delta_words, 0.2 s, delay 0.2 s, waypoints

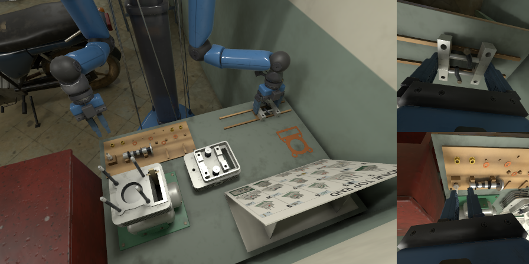R -332 595 390, 22 91 -36, 86 0 52, 21. L 306 694 582, 5 99 -13, 95 0 32, 91. Base. Camera 714, 0 84 54, 100 -1 0

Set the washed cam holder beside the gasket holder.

R left 1 near 1 L right 0 cw 1 open 3 B500500500
